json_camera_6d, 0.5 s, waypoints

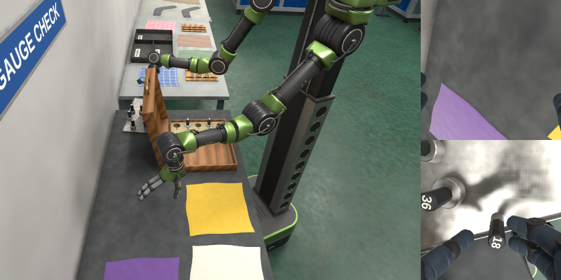R -325 -210 1645, -8 78 62, 23 -59 78, 34, tips 0 -26 145, 12 25 146, -12 25 146. L -187 204 1079, -49 77 40, 75 14 65, 126, tips 0 75 145, 12 -74 147, -12 -74 147. Base. Camera 1015, 7 -75 -66
{"right": {"position": [-0.325, -0.210, 1.645], "rotation": [-0.971, -0.205, 0.126, 0.226, -0.590, 0.775], "gripper": 0.034, "thumb": [0.000, -0.026, 0.145], "index": [0.012, 0.025, 0.146], "middle": [-0.012, 0.025, 0.146]}, "left": {"position": [-0.187, 0.204, 1.079], "rotation": [-0.448, -0.617, 0.647, 0.748, 0.137, 0.649], "gripper": 0.126, "thumb": [0.000, 0.075, 0.145], "index": [0.012, -0.074, 0.147], "middle": [-0.012, -0.074, 0.147]}, "base": [0.000, 0.000, 0.000]}

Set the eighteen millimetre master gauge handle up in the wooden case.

{"right": {"position": [-0.325, -0.210, 1.645], "rotation": [-0.971, -0.204, 0.125, 0.225, -0.598, 0.769], "gripper": 0.019, "thumb": [0.000, -0.018, 0.145], "index": [0.012, 0.016, 0.146], "middle": [-0.012, 0.016, 0.146]}, "left": {"position": [-0.187, 0.204, 1.079], "rotation": [-0.448, -0.617, 0.647, 0.748, 0.138, 0.650], "gripper": 0.126, "thumb": [0.000, 0.075, 0.145], "index": [0.012, -0.074, 0.147], "middle": [-0.012, -0.074, 0.147]}, "base": [0.000, 0.000, 0.000]}
